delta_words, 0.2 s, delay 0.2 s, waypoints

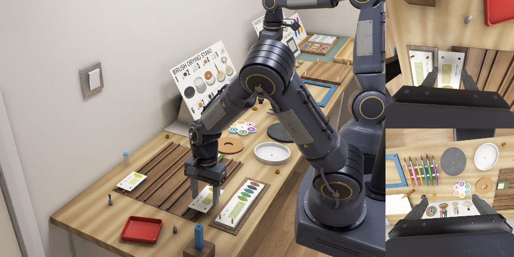R 280 519 1447, 0 100 0, -51 0 -86, 110. L 22 742 925, 0 100 0, -86 0 51, 57. Camera 790, -1 48 87, 100 2 0

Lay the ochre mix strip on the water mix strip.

R right 1 down 1 tipaway 0 L right 47 up 5 near 21 tipaway 0 close 10
